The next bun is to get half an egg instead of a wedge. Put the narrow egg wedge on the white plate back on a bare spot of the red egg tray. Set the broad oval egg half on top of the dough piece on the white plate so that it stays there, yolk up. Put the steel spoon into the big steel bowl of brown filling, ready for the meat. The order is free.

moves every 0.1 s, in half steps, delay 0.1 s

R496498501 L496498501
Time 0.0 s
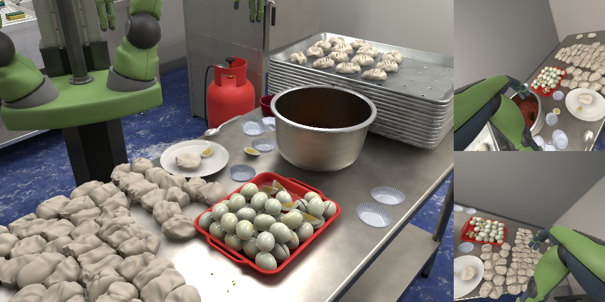C532 R430560491500600500534500406118t515472641i523610644m506610644e329507547 L511572546500600500466500594118t515527641i523390644m506390644e447512646

R496502501 L496502501
R497512500e500514500 L497512500e500514500
R497526500e500528500 L499526501e500528500
R497540500e500542500 L497540500e500542500
R496552501e500546500 L496550501e500546500
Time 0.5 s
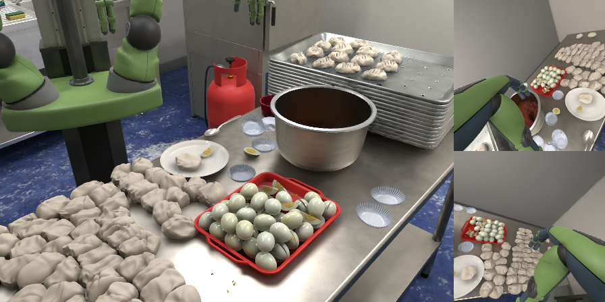C532 R430562491500600500534500406118t515472641i523610644m506610644e329509547 L511575546500600500466500594118t515527641i523390644m506390644e447514646

R497556503e500548500 L496556501e500548500
R497552503e500548500 L497552503e500548500
R499548501e500548500 L499546501e500548500
R497546500e500548500 L497544500e500548500
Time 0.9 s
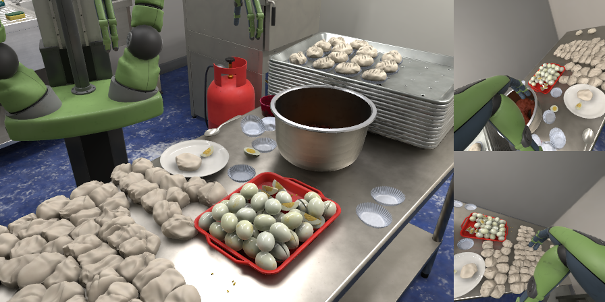C532 R430573491500600500534500406118t515472641i523610644m506610644e329520547 L511586546500600500466500594118t515527641i523390644m506390644e447525646

R497546500e500548500 L497544500e500548500
R496546501e500548500 L497546500e500548500
R496546501e500548500 L496544501e500548500
R496546501e500548500 L496546501e500548500
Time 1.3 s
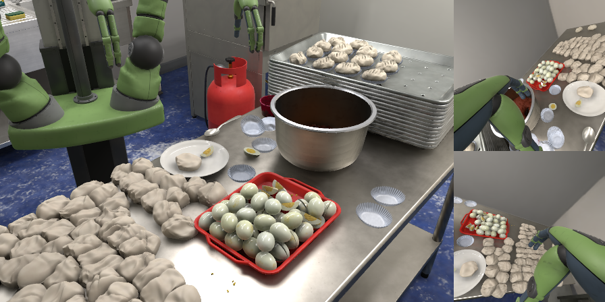C532 R430581491500600500534500406118t515472641i523610644m506610644e329526547 L511594546500600500466500594118t515527641i523390644m506390644e447532646

R497544500e500548500 L497542503e499548501
R499544501e500548500 L499544501e500548500
R499544501e500548500 L499544501e500548500
R497542503e500548500 L497542500e500548500
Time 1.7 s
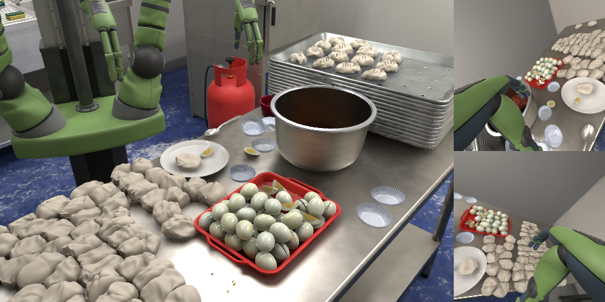C532 R430590491500600500534500406118t515472641i523610644m506610644e329535547 L511602546500600500466500594118t515527641i523390644m506390644e447541646

R496534501e500548500 L497534500e499548501
R496520501e500534500 L497520500e499534501
L496506501
hold
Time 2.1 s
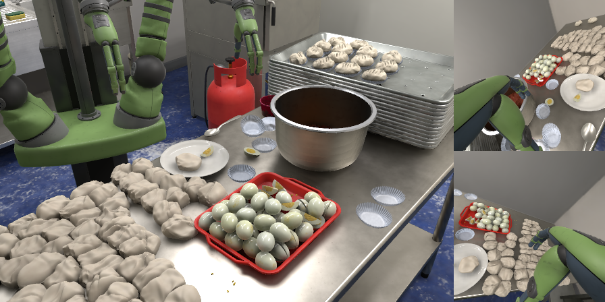C532 R430597491500600500534500406118t515472641i523610644m506610644e329544547 L511610546500600500466500594118t515527641i523390644m506390644e447550646

hold
hold
hold
L496502498t500495502i500505500m500506500
L492508494500498500500t500490502i500511500m500511500
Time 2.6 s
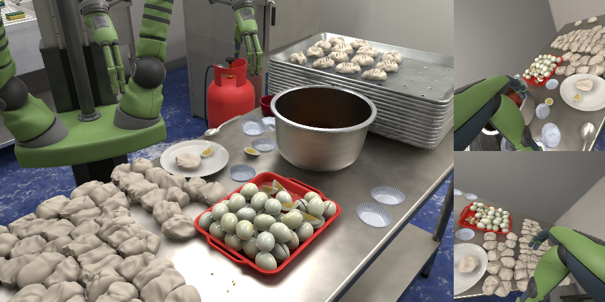C532 R430597491500600500534500406118t515472641i523610644m506610644e329544547 L511609546500600500466500594118t515527641i523390644m506390644e447550646

L486514491500496500500t500489501i500512500m500512500
L482518487500494500500t500492503i500512500m500512500
L478524482503492500500t500489500i500512500m500512500
L474530478503490500500t500486501i500512500m500512500
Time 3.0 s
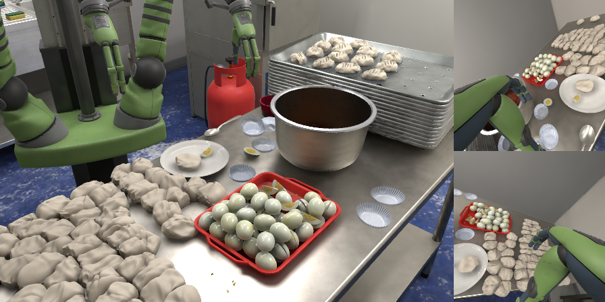C532 R430597491500600500534500406118t515472641i523610644m506610644e329544547 L509612544500600500463500593095t515516645i523406644m506406644e447550645

L470538473503488500500i500512500m500512500
L464542470501486501500t500496500i500512500m500512500
L462546467501486501500i500512500m500512500
L460548466501486501500t500496498i500512500m500512500
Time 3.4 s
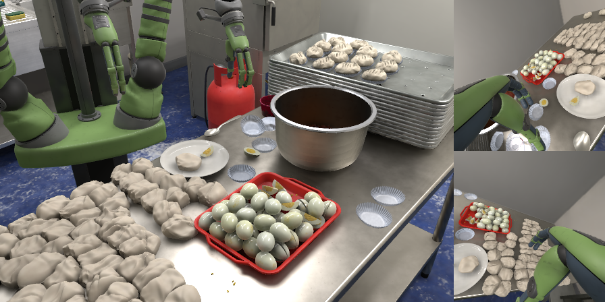C532 R430597491500600500534500406118t515472641i523610644m506610644e329544547 L503621538498600502455497589065t515504645i523424644m506424644e446548641

L460550463501486501500t500495500i500511500m500511500
L460550463501484501500t500490501i500505500m500505500
L460548463503484500500t500488502i500504500m500504500
L459548464503484500500t500488501
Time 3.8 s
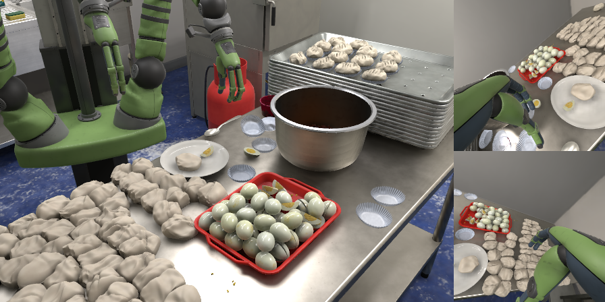C532 R430597491500600500534500406118t515472641i523610644m506610644e329544547 L497630532497600503447496585048t515496646i523433644m506433644e446546636

L459550464501486501500t500499500m500501500
L460550466501486501500t500492501i499506498m500503499
L462548467501486501500t500498500i500499500m501500500
L464544467501486501500t500495500i500498500m500499500
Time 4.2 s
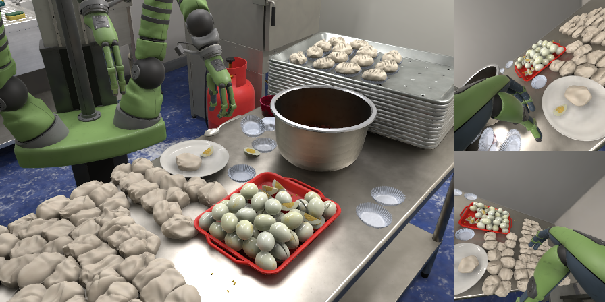C532 R430597491500600500534500406118t515472641i523610644m506610644e329544547 L490639525496600505440494579035t515487647i523438643m506436643e448545628

L467540470501486501500t500497500i501500500m500501500
L470536473501488501500t500488501i499508498m500504499
L475528479501490501500t499499500i500499500m500499500
L479522484501492501500i500496501
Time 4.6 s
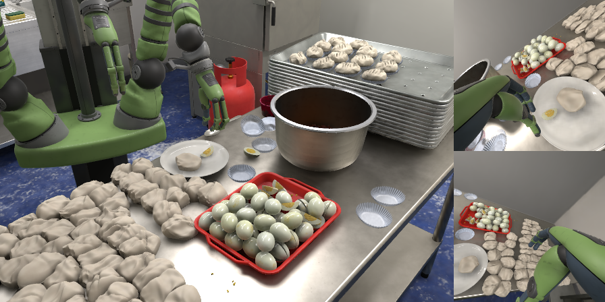C532 R430597491500600500534500406118t515472641i523610644m506610644e329544547 L484647520495600506433492574025t515479647i523441642m506438643e453545621

L483516488500494500500
L488512492500496500500t500502500
L492506497
hold
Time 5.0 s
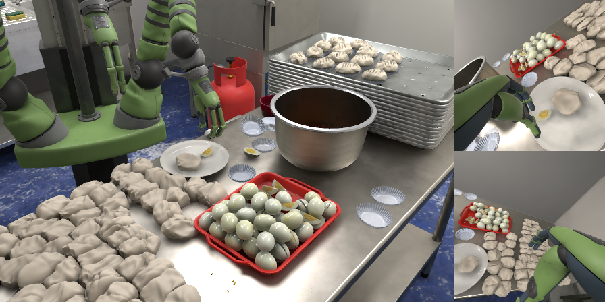C532 R430597491500600500534500406118t515472641i523610644m506610644e329544547 L481650517494600506431491571034t515483647i523435644m506435643e457546616

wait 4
L497496503
hold
hold
hold
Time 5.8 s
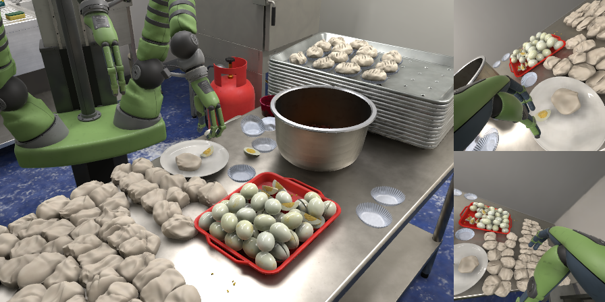C532 R430597491500600500534500406118t515472641i523610644m506610644e329544547 L481650517494600506431491571034t515483647i523435644m506435643e457546617

L502508493
L506518483
L511530474
L513538469
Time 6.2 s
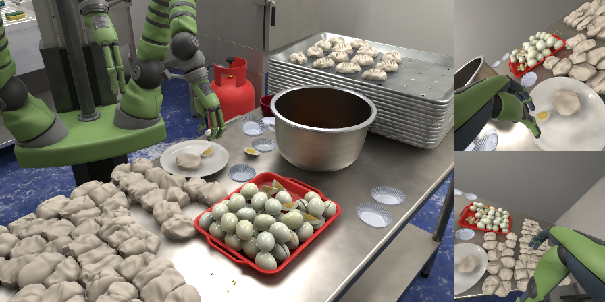C532 R430597491500600500534500406118t515472641i523610644m506610644e329544547 L482652516494600506431491571034t515483647i523435644m506435643e458546615

L509540478
L505538487
L502532496
L499526499
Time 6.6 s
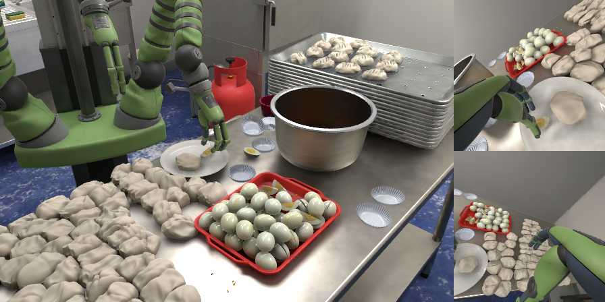C532 R430597491500600500534500406118t515472641i523610644m506610644e329544547 L484659512494600506430491571034t515483647i523435644m506435643e465549608

L497520500
L496516501
hold
L499504501
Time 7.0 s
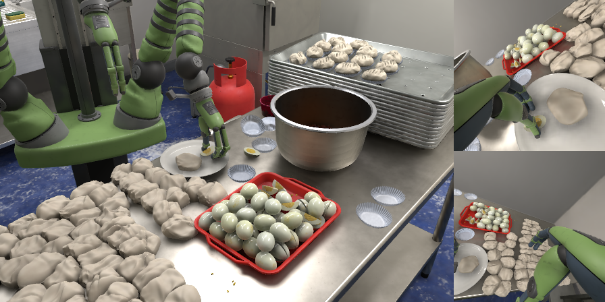C532 R430597491500600500534500406118t515472641i523610644m506610644e329544547 L484664511494600506431491571034t515483647i523435644m506435643e467550605

L500502503
hold
Lm500499502
hold
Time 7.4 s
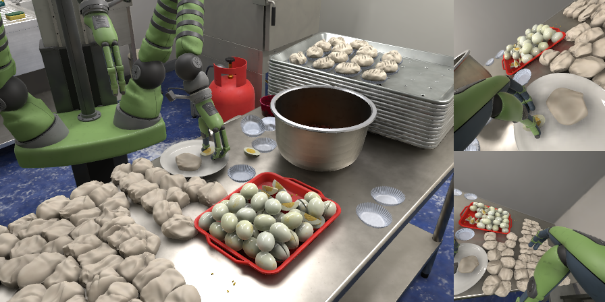C532 R430597491500600500534500406118t515472641i523610644m506610644e329544547 L484664511494600506431492572033t515483647i523435644m506436642e467550605

Lm500498502
hold
Lt500498500i500502500m500501501
Lt500496500i500505500m500504501
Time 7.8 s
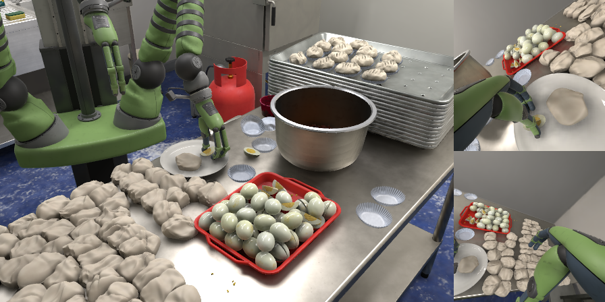C532 R430597491500600500534500406118t515472641i523610644m506610644e329544547 L484664511494600506431492572033t515483647i523435644m506437643e467550605

L500504503t500496500
Lt500496500i500505500m500504500
Lt500496500i500504501m500505500
Lt500496500i500504501m500505500
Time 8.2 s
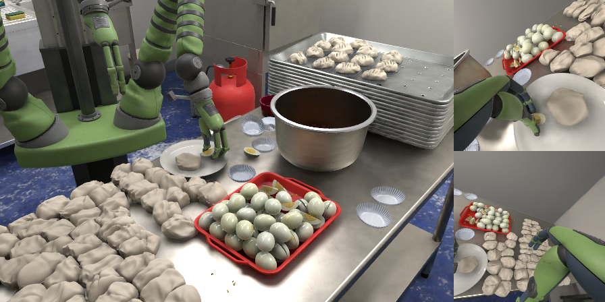C532 R430597491500600500534500406118t515472641i523610644m506610644e329544547 L484664511494600506431492572024t515479647i523441643m506441644e468550605

Lt500501500i500505500m500505500
L497496503t500497500i500501499m500500499
L497488503t501493501i500501499m500500499
L497476503t501493500
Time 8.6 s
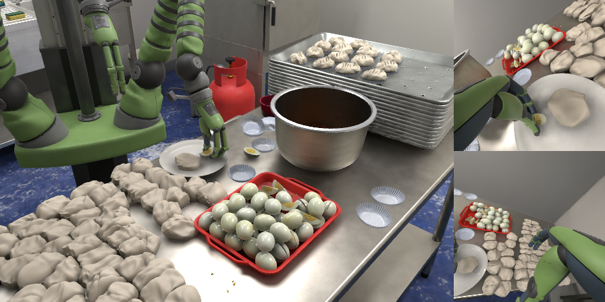C532 R430597491500600500534500406118t515472641i523610644m506610644e329544547 L484664511494600506431492571020t515479647i523444644m506445644e467550605

L497466503t500494500i499503499m500502499
L499462501
L499462501
L499468501
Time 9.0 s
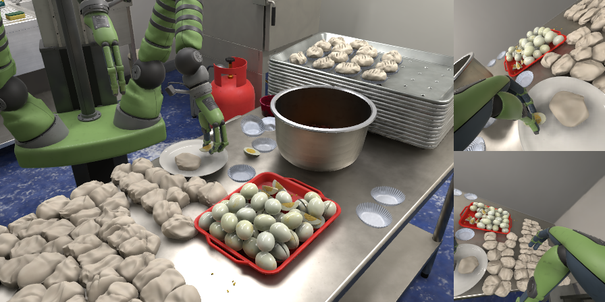C532 R430597491500600500534500406118t515472641i523610644m506610644e329544547 L484659511494600506431492571019t515477647i523443644m506444644e465549607

L497476500
L497486500
hold
hold
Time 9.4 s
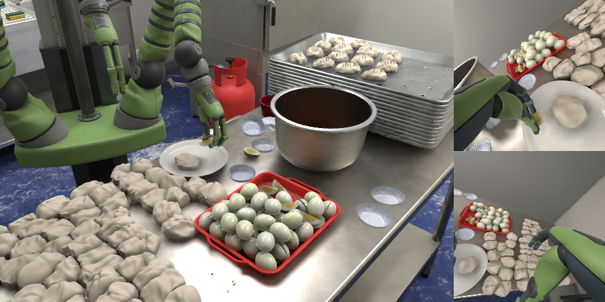C532 R430597491500600500534500406118t515472641i523610644m506610644e329544547 L484655511494600506431491571019t515477647i523443644m506444644e463548610

hold
L504488496
L512474489
L526458476499496499500
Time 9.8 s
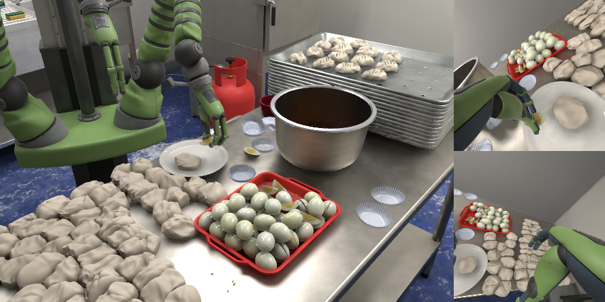C532 R430597491500600500534500406118t515472641i523610644m506610644e329544547 L485654511494600506431491571019t515477647i523443644m506444644e463548610

L541450462497492497500
L559454446493484493500
L572468433490476490500
L579482427488468487500
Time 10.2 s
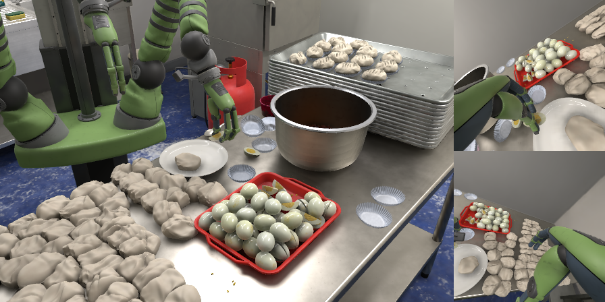C532 R430597491500600500534500406118t515472641i523610644m506610644e329544547 L495645501497600502424496565019t515477647i523443644m506444644e467550605

L582492424485464484500
L582496424485464484500
L581498425484464482500
L581500425484464482500
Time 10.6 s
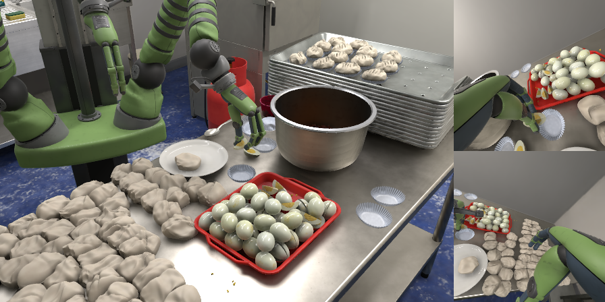C532 R430597491500600500534500406118t515472641i523610644m506610644e329544547 L512644486507600494411508546019t515477647i523443644m506444644e475556591

L579498424484464482500e537546419
L581498423485464484500
L579500424485464484500
L572506431486468485500
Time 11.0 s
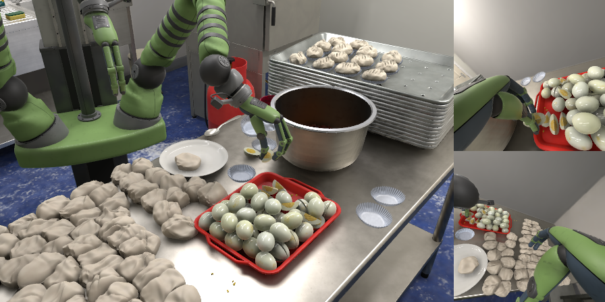C532 R430597491500600500534500406118t515472641i523610644m506610644e329544547 L528644471518598488405521522019t515477647i523443644m506444644e481565576

L560512442486472485500
L546524458490480490500
L529538470493486493500
L515550486496492496500
